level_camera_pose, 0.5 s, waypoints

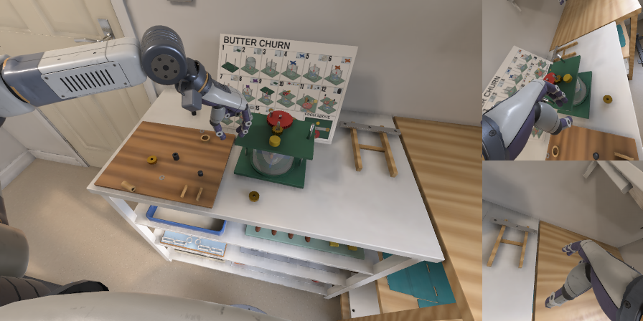R 503 299 307, 0 100 0, 63 0 78, 96, tips 15 -13 123, 24 106 124, 6 106 125, -10 40 66, -21 39 60. L -23 355 380, 0 100 0, -93 0 -36, 29, tips 15 -25 124, 23 -69 125, 6 -69 125, -10 -41 64, -21 -39 59. Base. Head 12 51. Camera 531, 0 77 64, 100 0 0
R626575327500600500563500578096t500500500i500500500m500500500r500500500l500500500 L494589345500600500407500464029t500500500i500500500m500500500r500500500l500500500 B500500500 E500500

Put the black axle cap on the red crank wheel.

Rt500501500i500499500r500500499 L471613343500600500424500435029m500500499r500501502
